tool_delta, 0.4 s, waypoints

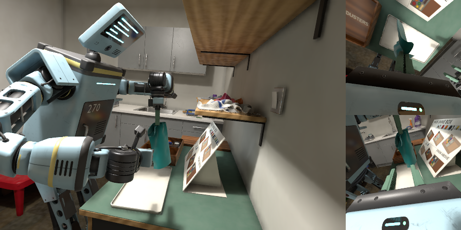R -90 238 646, 9 17 98, 100 -1 -9, 39. L -60 181 900, 7 100 -7, 14 -8 -99, 3. Base. Camera 1259, 1 15 99, 100 -9 0

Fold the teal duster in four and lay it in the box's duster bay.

R500500500 L509466463496501486497 B500500500
